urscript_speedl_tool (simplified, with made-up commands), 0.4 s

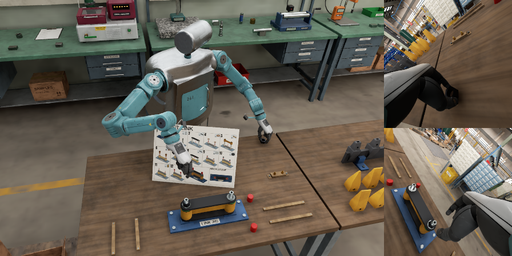R -20 845 788, 0 100 0, 56 0 -83, 26, tips 15 19 124, 15 75 125, 6 44 74. L 447 1096 1279, 0 100 0, -67 0 74, 13, tips 15 -26 124, 15 -65 125, 7 -44 65. Base. Camera 1118, 1 62 79, 100 -2 0

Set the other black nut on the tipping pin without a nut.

right: speedl(in_tool([0.000, 0.000, 0.000, 0.00, 0.00, 0.00]), a=5)
right: rq_move(186)
right: set_thumb([0.000, 0.000, 0.000])
right: set_index([0.000, 0.000, 0.000])
right: set_middle([0.000, 0.000, 0.000])
left: speedl(in_tool([-0.036, -0.030, -0.176, -0.02, 0.00, 0.05]), a=5)
left: rq_move(254)
left: set_thumb([0.000, 0.000, 0.000])
left: set_index([0.000, 0.000, 0.000])
left: set_middle([0.000, -0.003, -0.005])
set_base([0.000, 0.000, 0.000])
